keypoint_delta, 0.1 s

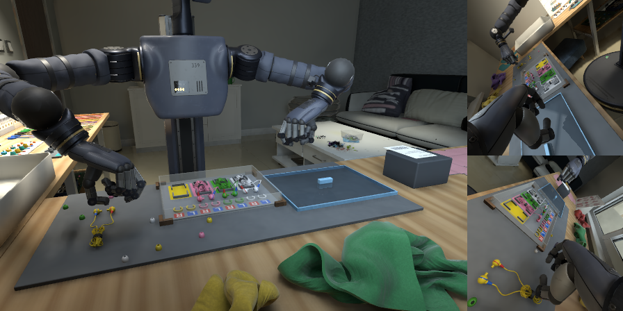R -233 261 503, 5 99 -16, 96 0 27, 14, tips 17 26 106, 17 68 108, 7 44 74, -10 40 66, -22 39 60. L 171 219 754, 0 100 0, 95 0 31, 11, tips 17 -28 107, 17 -65 108, 7 -44 74, -10 -40 66, -21 -39 59. Base. Camera 324, -1 30 95, 100 2 0

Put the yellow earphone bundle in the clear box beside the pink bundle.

R474500462503500508494500506t500500500i499500500m500500499r500500500l500500500 L500500500496499499504499501t500500500i500500500m500500500r500500500l500500499 B500500500
